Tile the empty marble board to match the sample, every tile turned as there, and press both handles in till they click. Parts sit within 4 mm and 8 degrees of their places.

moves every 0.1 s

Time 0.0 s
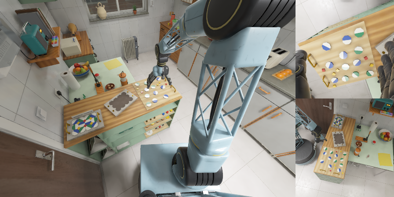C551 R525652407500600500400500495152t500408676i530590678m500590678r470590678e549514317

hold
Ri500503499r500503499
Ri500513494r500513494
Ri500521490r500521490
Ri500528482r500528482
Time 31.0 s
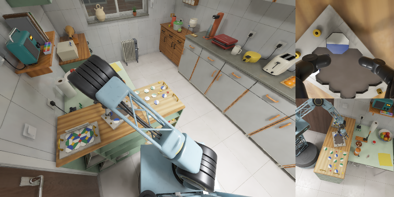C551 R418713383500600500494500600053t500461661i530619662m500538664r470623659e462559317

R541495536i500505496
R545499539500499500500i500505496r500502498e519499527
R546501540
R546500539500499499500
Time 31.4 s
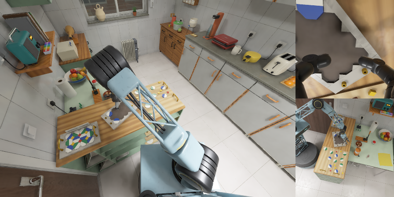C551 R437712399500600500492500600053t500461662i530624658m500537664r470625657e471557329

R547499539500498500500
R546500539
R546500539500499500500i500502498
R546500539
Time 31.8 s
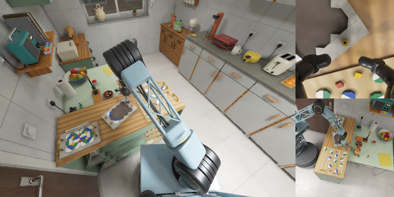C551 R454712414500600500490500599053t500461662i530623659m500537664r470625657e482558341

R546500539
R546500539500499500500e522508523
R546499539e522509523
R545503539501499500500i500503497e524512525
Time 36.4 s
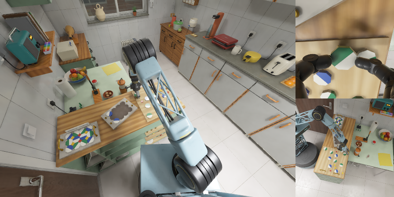C551 R471714429500600500462500593043t500463658i530606670m500530660r470606670e493561352

R455500461499488500500
R454500461499488500500
R455499462500488500500
R454499462500488500500
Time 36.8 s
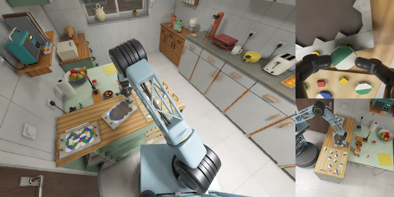C551 R451714412500600500446500584043t500463658i530606670m500530660r470606670e483558342

R454500461499488500500
R455501462499488500500
R457502463500489500500
R463505468500490500500
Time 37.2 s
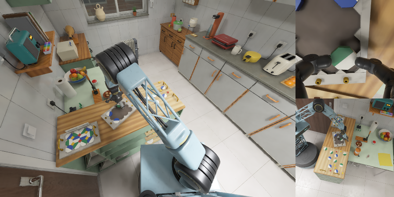C551 R431715395500600500432500573043t500463658i530606670m500530660r470606670e474558334

R470507475500492500500
R481507484500495501500e487506491
R488505490500497501500e491504494
R494503495e496502498
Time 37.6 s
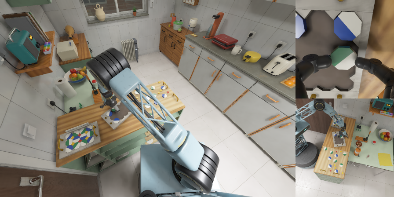C551 R422718387500600500425500567043t500463658i530606670m500530660r470606670e469560329

R499501499e500501500
Re501500501
hold
hold
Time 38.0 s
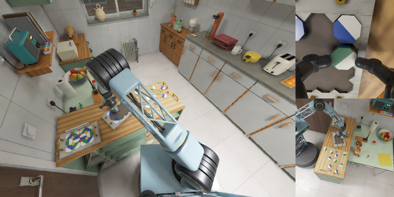C551 R421718387500600500425500566043t500463658i530606670m500530660r470606670e469560329

R500501500
R499502500500499500500
R499502500i500502499r500501500
R500502500t500502500m500497499r500502499
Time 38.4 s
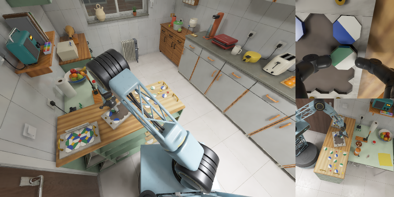C551 R421719387500600500425500566043t500463658i530606670m500530660r470606670e468561329

R500503500i500503499r500502499
R500505500i500502499r500502499
R499506500t500502499
R499505501
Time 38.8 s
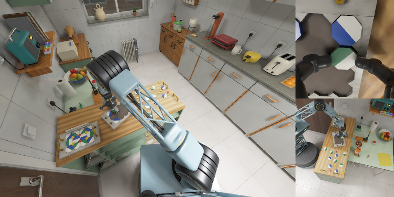C551 R421721387500600500425500566043t500463659i530609669m500530660r470609669e468563330

R499502501
R499500501t500501499i500501499m500498499
R499500500t500501500i500501500m500499500
Rt500500501i500500501m500501500
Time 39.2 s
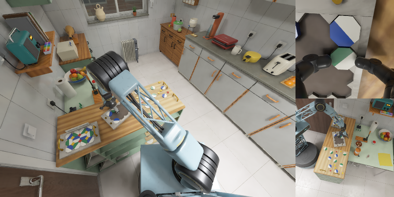C551 R420722387500600500425500566043t500463658i530609668m500530660r470609669e467564330

Ri500499501
Rt500499501m500502500
Rt500498502i500500499m500502500
Rt500498504i500500499m500502500
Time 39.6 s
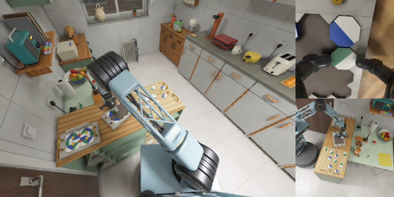C551 R420722387500600500425500566046t500462660i530608669m500531660r470609669e467563330

Rt500498503
hold
hold
R500494500
R501488501
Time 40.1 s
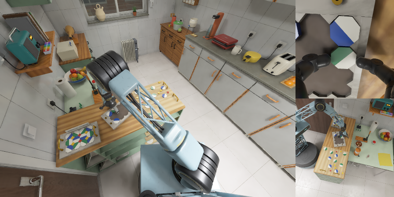C551 R420720387500600500425500566048t500461663i530608669m500532660r470609669e468563330

R506483504500501500500t500500501i500506497m500504503r500505497
R514482510500502500500t500500499i500509494m500505504r500510493
R524483519500503500500i500511492r500512491
R533485527500505500500i500510492r500509492
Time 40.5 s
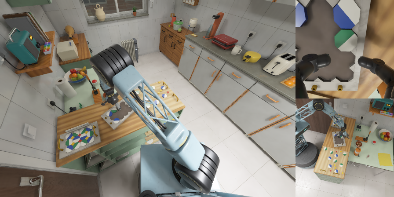C551 R428713394500600500427499569052t500461662i530617663m500537664r470619662e472558331

R543492534500506500500i500508494r500506494
R549498538499507500500i500505496r500504497
R551500540499507500500i500502498
R551500540500507500500r500502499
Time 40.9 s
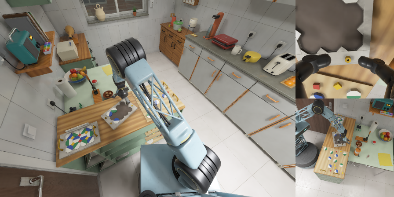C551 R448712410500600500435500576053t500461662i530622660m500537664r470625657e483556340

R551499540500508500500i500503497
R551500540500508499500e522505521
R551500540500507499500i500505496e521507521
R550500539501507500500i500505496e523507522
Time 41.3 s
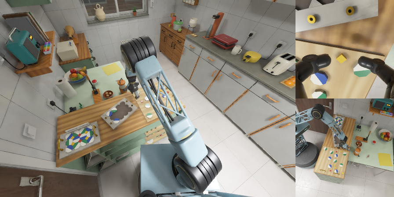C551 R470712427500600499444501583053t500461662i530623658m500537664r470625657e494558351

R551500540501507500500i500503497e525508522
R552500541500507500500e526511522
R551500540500507500500
R550501540501507500500i500503497
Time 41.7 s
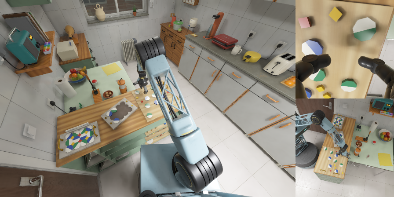C551 R492712445500600500453500588052t500461662i530622659m500537664r470625657e505563361

R550507539501507500500
R549513538500507500500
R542516532500506500500
R533514526501505500500
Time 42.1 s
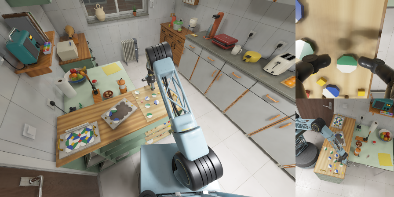C551 R511717460500600499462501592053t500461661i530623659m500537664r470625657e516572371

R522510517501503500500
R514507511501502500500
R506504505
hold
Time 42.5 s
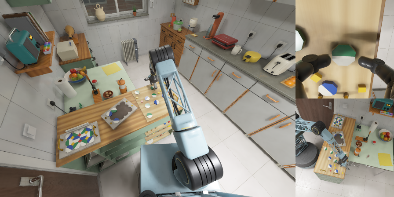C551 R517720464500600500464500593053t500461661i530623659m500537664r470625657e520578375

hold
hold
R500503500
R500506500
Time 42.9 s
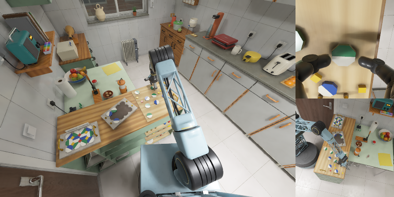C551 R517721465500600500464500593053t500461661i530623659m500537664r470625657e520578375

R500507500
R500507500
hold
R501502500
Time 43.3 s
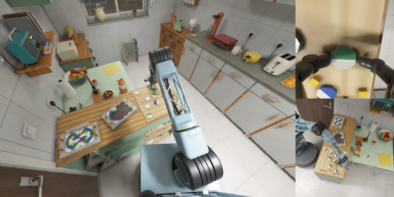C551 R517723465500600500464500593053t500461661i530623659m500537664r470625657e520580376

Rt500502497i500502498m500498497
R500500499t500505496m500495496
hold
R500500500m500496498
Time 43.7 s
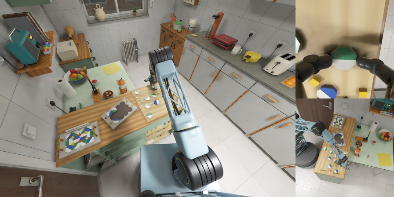C551 R517723464500600500464500593044t500465658i530622660m500533660r470625657e520579376

Rm500496500
Rt500501500m500495500
Rt500497502m500499500
Rt500500502i500501499m500497499r500498502
Ri500498501r500495504
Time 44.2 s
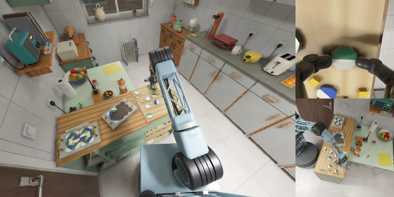C551 R517723465500600500464500593043t500464659i530621660m500530660r470625657e520580376

Rt500502499i500497503m500497499r500493506
Ri500497502r500494505
Rr500493505
Ri500499500
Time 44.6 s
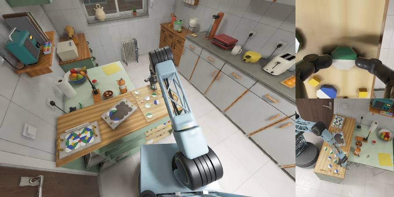C551 R517723465500600500464500593043t500464659i530617664m500530660r470618663e520580376

R500499500i500495503m500497499r500495503
R500496500i500493505m500496499r500494504
R499491499i500492505r500494504
R496485494500501500500i500493504r500494504
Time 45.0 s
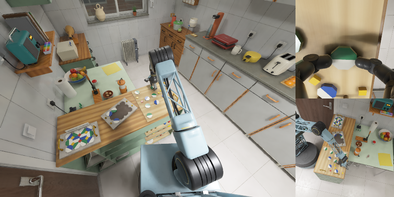C551 R516722464500600500464500593043t500464658i530610668m500530660r470610668e520578375

R490482487
R481483477500502500500e484477484
R473487467500503500500e477475479
R466493459500504500500
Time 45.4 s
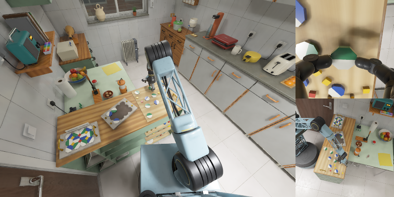C551 R509715455500600501467499594043t500464658i530606670m500530660r470606670e514569368

R462498454499505500500
R460500452499504499500
R459500451499504499500
R459499450500504500500
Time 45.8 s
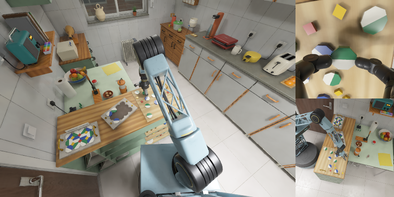C551 R492715434500600500473500596043t500464658i530606670m500530660r470606670e502559357

R460499451500505500500
R461500451499505500500
R460500451499504500500
R460500451499504500500
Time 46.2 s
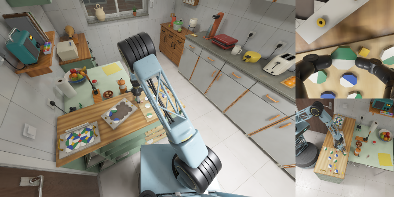C551 R475715413500600501481499598043t500464658i530606670m500530660r470606670e491553344

R459499451499504500500
R459500451499504500500e472493467
R460500450499504500500
R460500451499504500500
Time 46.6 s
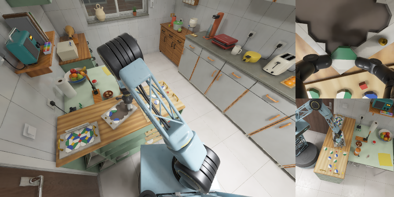C551 R457715391500600500487500599043t500464658i530606670m500530660r470606670e480549330

R462502454499504500500
R468505460500503500500
R475508468500503500500
R483507478
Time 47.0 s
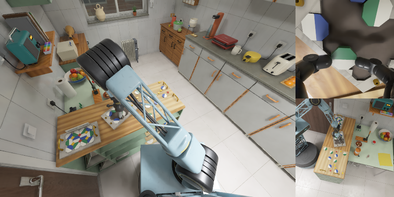C551 R443717374501600500493500600043t500464658i530606670m500530660r470606670e471549319

R489506487499501501500
R495503494
hold
R501499500500500500500
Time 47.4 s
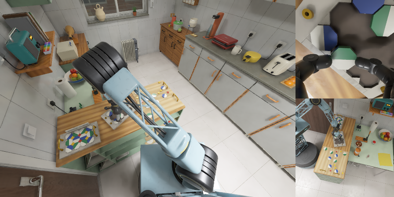C551 R440718370500600500494500600043t500464658i530606670m500530660r470606670e469550317

hold
R500500500
hold
R500501500
R500502500i500502500m500497498r500501499
R500503500i500502499r500502499
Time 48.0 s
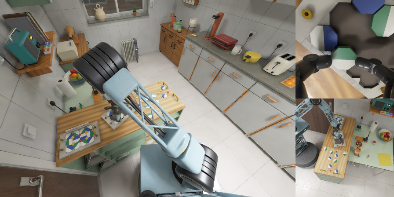C551 R440719370500600500494500600043t500464658i530606670m500530660r470606670e469551317

R500503500i500502499
R500504500i500501499r500502499
R501505499i500502499r500501499
R501504499
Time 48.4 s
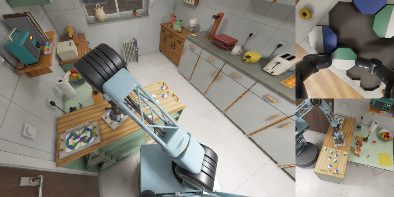C551 R440721370500600500494500600043t500464658i530609669m500530660r470609669e468552318

R501502499
R501501499t500501499m500498499
R501500499t500501500m500499500
Rt500500501m500501500
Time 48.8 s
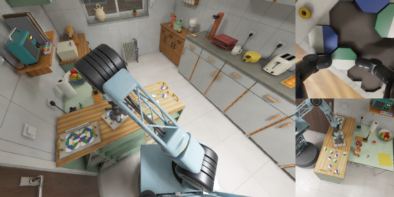C551 R440722370500600500494500600043t500464658i530610669m500530660r470609668e468552318

hold
Rt500499501m500502500
Rt500498502i500506496m500504501r500506496
Rt500499501i500510492m500504501r500511493
